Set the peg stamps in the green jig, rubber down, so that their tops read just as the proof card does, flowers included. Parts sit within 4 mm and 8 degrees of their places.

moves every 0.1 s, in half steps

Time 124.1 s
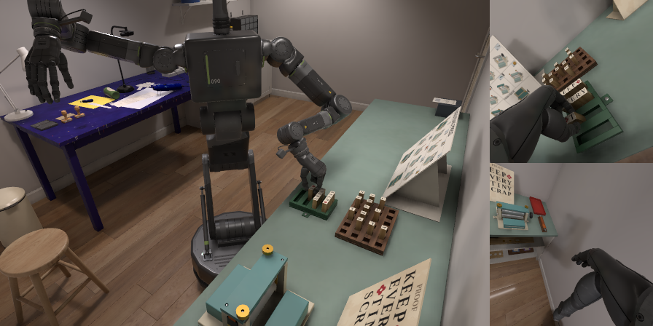C531 R375562451500600500513500401096t515488623i521606624m504606625r487607622l472604602e345541544 L556668474500600501417500556009t515471624i516439626m507455562r489457556l478458551e591620544

Lt500499500m500501505r500502503l500501504
Lt500499500m500501504r500501503l500501503
L502496500i500498500
L502488500m500500502r500500502l501500502
L506474499m500500502
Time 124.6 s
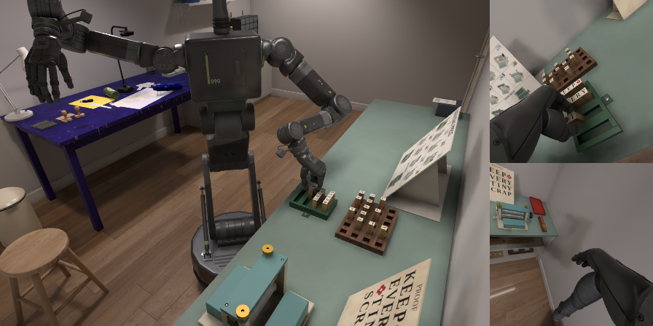C531 R375562451500600500513500401096t515488623i521606624m504606625r487607622l472604602e345541544 L556667474501600501417500556010t515471624i515435626m507456567r490458560l478460554e591620544

L519458495m500499503r500500502
L538450490i500501500m500499504r500500502l500500502e529468499
L568462483e541456511
L595482477r500500502l500500502
L616494471500502502500m499500502r500500502
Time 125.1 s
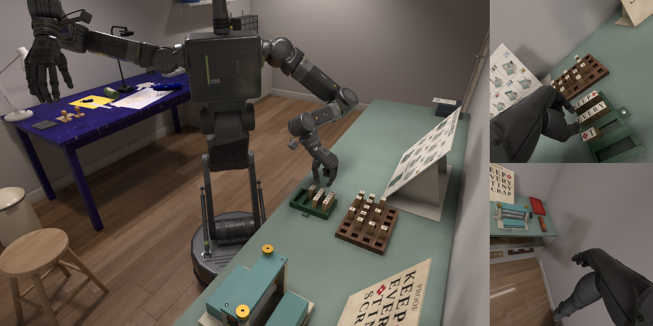C531 R375562451500600500513500401096t515488623i521606624m504606625r487607622l472604602e345541544 L568659471500600501417500556010t515471624i515436626m507455572r490458563l478460557e598612546

L625500470
L627500469l501500501
L623502470498500500500m500501501r500501501
L612506472
L597512476m500501501l500501501e513478506
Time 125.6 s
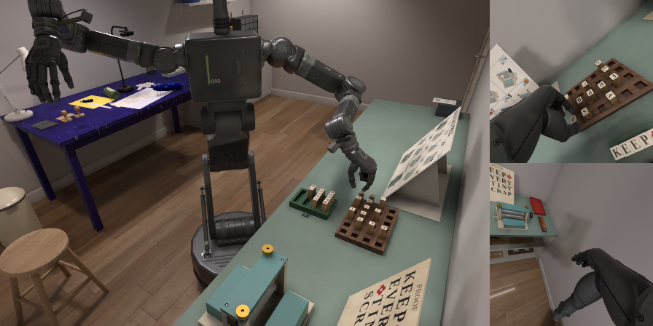C531 R375562451500600500513500401096t515488623i521606624m504606625r487607622l472604602e345541544 L595659464500600501417499556010t515471624i515436626m506456573r490459565l479460559e605603552

L563512484498502500500m500500501r500501501
L536508492
L512504498
hold
L500500500
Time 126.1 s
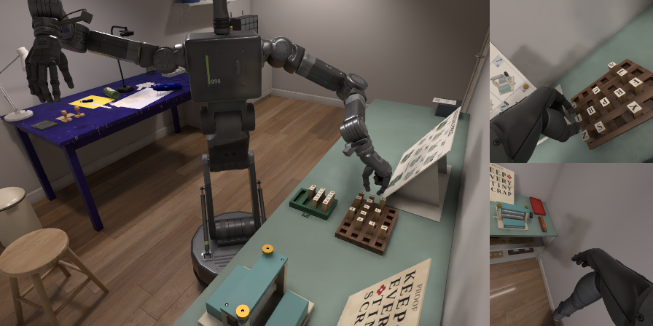C531 R375562451500600500513500401096t515488623i521606624m504606625r487607622l472604602e345541544 L607661462500600500418500557010t515471624i515436626m506456574r490460566l478461559e606601552

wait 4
L498500500
hold
hold
hold
L500506498
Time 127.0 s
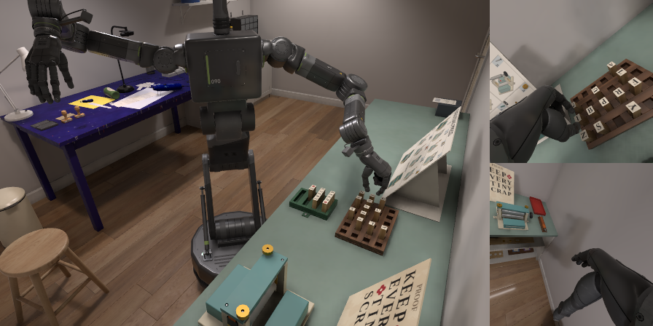C531 R375562451500600500513500401096t515488623i521606624m504606625r487607622l472604602e345541544 L606662461500600500418500557010t515471624i515436626m506456574r490460566l478461559e606601552

L500514498
L500524498
L502528500500498498500
L502524500
L500516500t500497500i500504500
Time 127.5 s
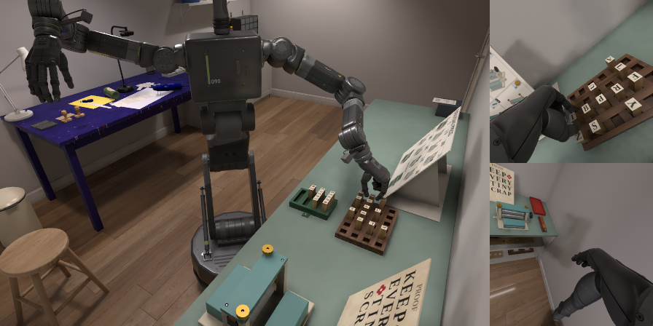C531 R375562451500600500513500401096t515488623i521606624m504606625r487607622l472604602e345541544 L606667461501600500417500556010t515471624i515436626m506456574r490460566l478461559e604604551

Lt500495500i500506500
Lt500495500i500507500
L502498500t500495500i501505500
Lt501496499i501506498m500500499
Lt501492497i502510496m500500497r500500498l501500498
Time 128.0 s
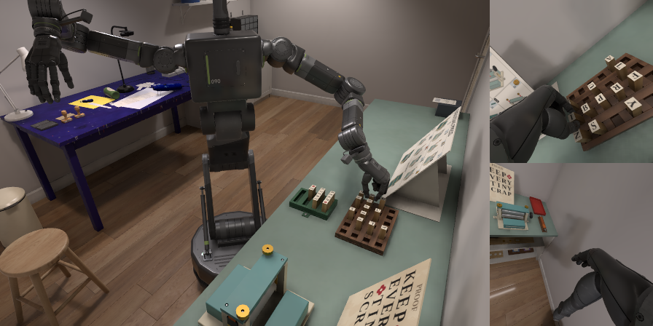C531 R375562451500600500513500401096t515488623i521606624m504606625r487607622l472604602e345541544 L606668461501600500417501556004t515468625i516441626m506456574r490460566l478461559e604604551

L500498500t501488496i502513495r500500497
L500488500t501487496m500500497l501499497
L500472500t501486496m500500497r500500497
L502444500i502512496m500500497r500500497l501500498
L498422500500504500500m500500497l500500498
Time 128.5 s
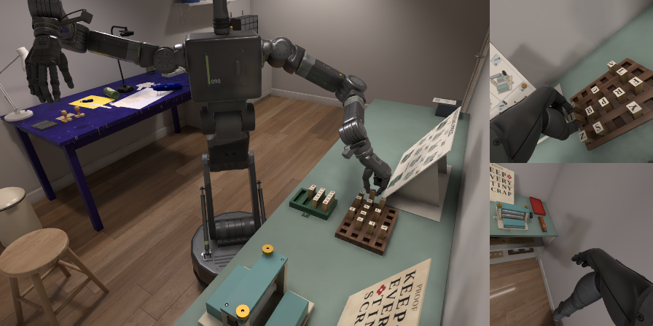C531 R375562451500600500513500401096t515488623i521606624m504606625r487607622l472604602e345541544 L606661461501600500418501557004t515467624i516441626m506456569r490460561l479460556e605602552

L490422500500520500500m500500497r500500497l500500498
L477440502500538502500
L461470506502564502500t502487496m500500497r500499497l500499498
L446488507502588502500
L438498508500602500500m500500497r500499498l500499498
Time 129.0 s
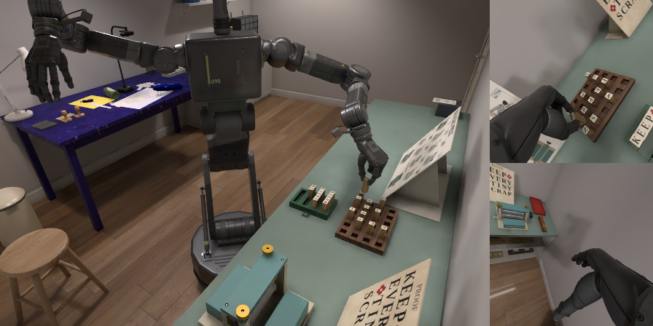C531 R375562451500600500513500401096t515488623i521606624m504606625r487607622l472604602e345541544 L599651462500600500446500584003t515467624i516441626m506456565r490459558l478459553e610593558

L436500508500606502500
L438500506500604502500e512462510
L444498505498596502500m500499499r500499499l500499499
L446498505498592502500
L444500505500590502500
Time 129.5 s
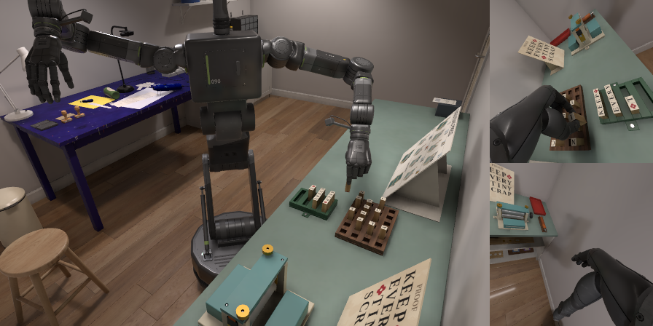C531 R375562451500600500513500401096t515488623i521606624m504606625r487607622l472604602e345541544 L583651464501600500534500594004t515467624i516441626m506455563r490458556l478458551e613586560

L443500503502594502500
L439500504502600502500
L434498505502606502500
L432498505500610502500
L432500505500612502500
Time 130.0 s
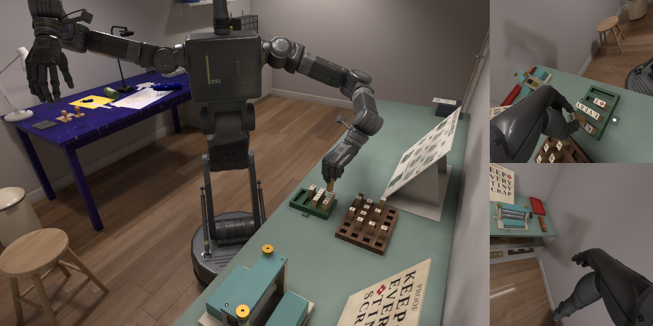C531 R376562451500600500513500401096t515488623i521606624m504606625r487607622l472604602e345541544 L569651465500600501590500543004t515467624i516441626m506455563r490458556l478458551e607595546

L434500507502610500500
L434500507502608498500
L438500506500602498500e446502408
L446504505500590498500e451494419
L464516506502564498500
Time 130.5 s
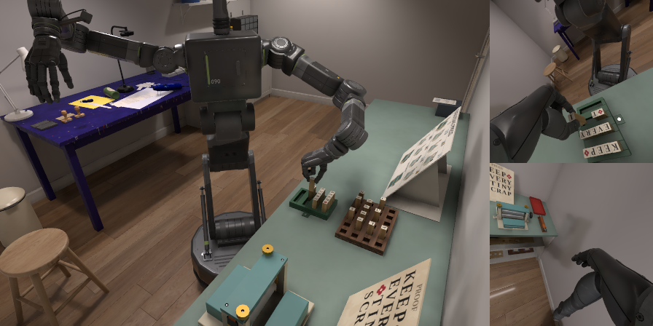C531 R375562451500600500513500401096t515488623i521606624m504606625r487607622l472604602e345541544 L553651466501600501588500452004t515467624i516441626m506455563r490458556l478458551e595599524

L483534507502536500500
L502548514500516500500
L511550518
L513536516
L509520510
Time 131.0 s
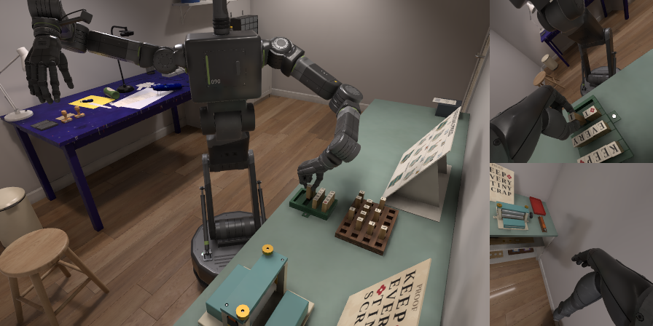C531 R375562451500600500513500401096t515488623i521606624m504606625r487607622l472604602e345541544 L553661469501600501582500443004t515467624i516441626m506455563r490458556l478458551e592602523

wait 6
L502498502
hold
L502498502
hold
hold
L502500502
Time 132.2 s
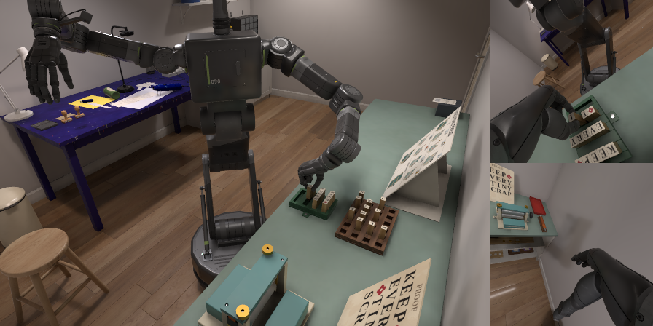C531 R375562451500600500513500401096t515488623i521606624m504606625r487607622l472604602e345541544 L553662469501600501582500443004t515467624i516441626m506455563r490458556l478458551e592603523

L503502507500496500500
L505504509500494500500
L505508509500494500500
L501510504
L502512502
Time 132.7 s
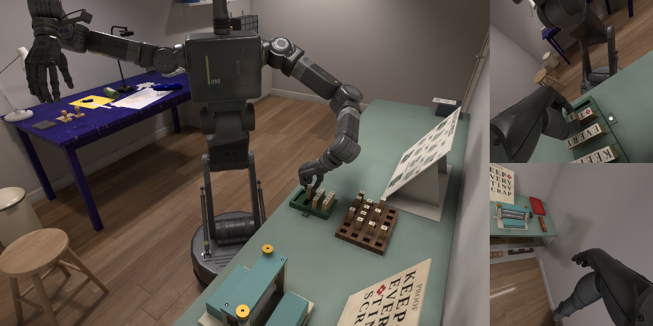C531 R375562451500600500513500401096t515488623i521606624m504606625r487607622l472604602e345541544 L553664471501600501584500446004t515467624i516441626m506455563r490458556l478458551e593603525

L502512500
L502512502t503487496r500499499
L502510502
L500510502500500498500
L500510502499500496500
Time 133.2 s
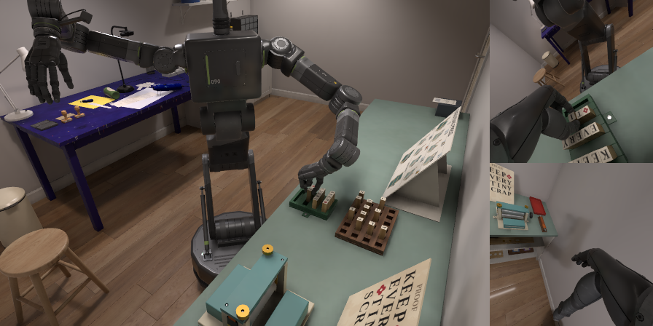C531 R375562451500600500513500401096t515488623i521606624m504606625r487607622l472604602e345541544 L553667471502600501584499446004t516467624i516441626m506455563r490457556l478458551e592604525

L499508504
L502504502
L502502502
hold
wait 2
Lt501492498i501507498
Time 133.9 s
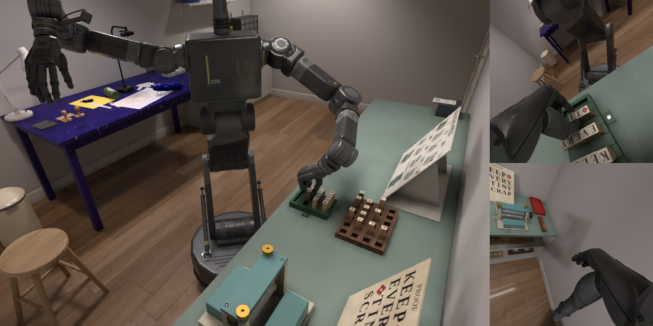C531 R375562451500600500513500401096t515488623i521606624m504606625r487607622l472604602e345541544 L553668471503600501584498446004t516467624i516441626m506455563r490457556l478458551e592605525

Lt500499500i500501500
Lt500501500i500499500
Lt500502500i500499500
Lt500502500i500498500
Lt501502500i500498500
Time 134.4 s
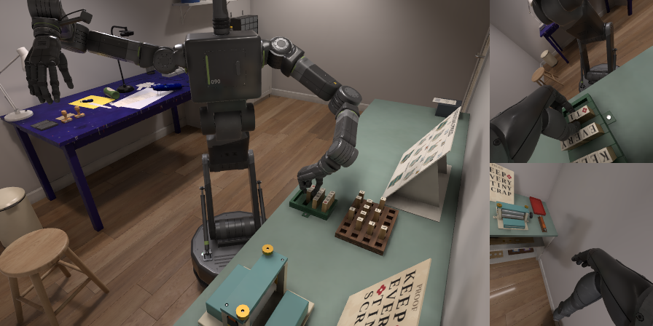C531 R375562451500600500513500401096t515488623i521606624m504606625r487607622l472604602e345541544 L553668471503600501584498446008t515470625i516439626m506455563r490457556l478458551e592605525

Lt501502500i500497500
Lt500501500m500502503r500501504l501502502
Li499498500m500501503r500501503l500501503
Lt499500500m500501507r500502507l501502506
L502494500r500501504l500501504
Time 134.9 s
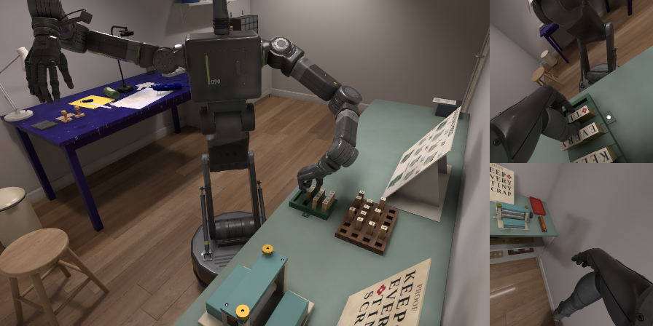C531 R375562451500600500513500401096t515488623i521606624m504606625r487607622l472604602e345541544 L553668471503600501584498446010t516471625i515435626m506457568r490459561l478460555e592605525

L502484500i500500499
L506470501498494500500m500500502r500500502l500500502
L518454499498482502500m500500502
L541452497495462503500m500500502r500500502
L570468495495436505500m500500502r500500502l501500501e552470563
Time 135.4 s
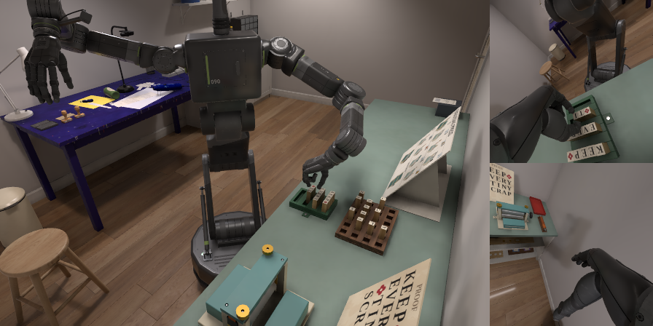C531 R375562451500600500513500401096t515488623i521606624m504606625r487607622l472604602e345541544 L557660470502600499590497457010t515471625i515435625m506457572r490459564l478460558e596602529

L594488495493414505500m500500502
L609496494489400502500l500500501
L613500493488394500500l500501501
L613500491488392498500
L607502492488396498500
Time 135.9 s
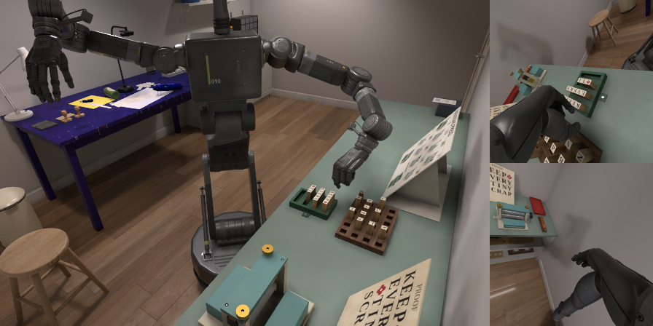C531 R376562451500600500513500401096t515488623i521606624m504606625r487607622l472604602e345541544 L584659468505600494589498545010t515471625i515435625m507457574r490459565l479461560e609594551

L597508492488404496500
L578512493490420496500
L552512492494446497500
L527510496496472497500
L511506498498490498500
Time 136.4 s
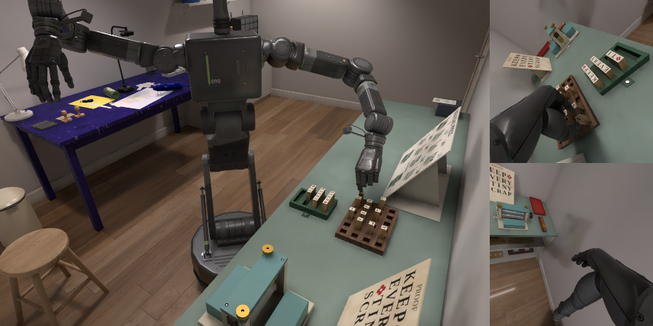C531 R376562451500600500513500401096t515488623i521606624m504606625r487607622l472604602e345541544 L599661467511599492557500582010t515471625i515435625m507457574r490459565l479461560e612588561

hold
hold
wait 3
L498500498
hold
hold
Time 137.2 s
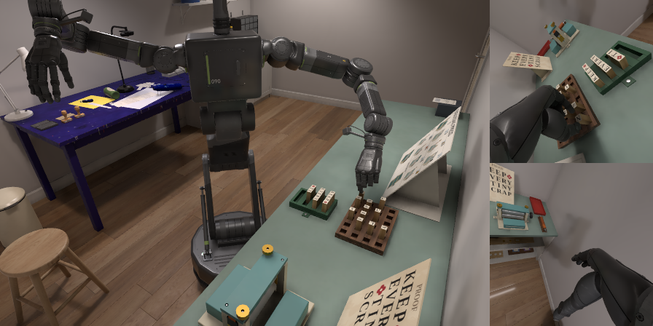C531 R376562451500600500513500401096t515488623i521606624m504606625r487607622l472604602e345541544 L599662466511599492557500582010t515471625i515435625m507457574r490459565l479461560e612588561

hold
L500506500
L498516502
L498524502e499502494
L500528500e497506491
L502522498500498498500e497508493
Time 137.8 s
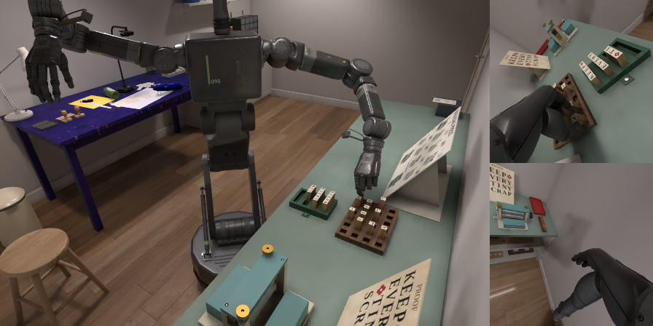C531 R376562451500600500513500401096t515488623i521606624m504606625r487607622l472604602e345541544 L599665467511599492557500582010t515471625i515435625m507457574r490459565l479461560e612589560

L500516500t500496500i500502500
L500506500t500494500i500504500
L500502500
Lt499495500i500504500
Lt500497499i500502499
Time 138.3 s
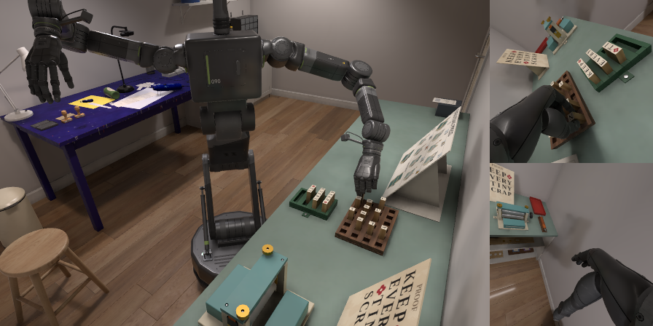C531 R375562451500600500513500401096t515488623i521606624m504606625r487607622l472604602e345541544 L599668467512599492556500583004t515467625i515438626m507457574r490459565l479461560e612590560

Lt501493498i501506498m500500499r500500499l500499499
Lt502489496i502511497m500500497r500500497l501500497
Lt501488496i502512497
L500496500t501488496i502512496m500500497r500500497l501499497
L500488500m500500497r500500497l501500497
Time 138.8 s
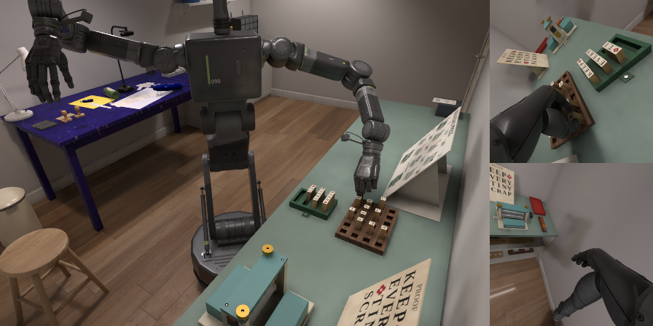C531 R376562451500600500513500401096t515488623i521606624m504606625r487607622l472604602e345541544 L599668467512599492556500583002t515465624i516439625m507457571r490459563l479461557e612590560

L500474500m500500497l500500498
L500446500500502500500m500500497r500500497l500500498
L496424499500504500500
L484422499500516500500m500500497r499499497l500499498
L462440498502534502500
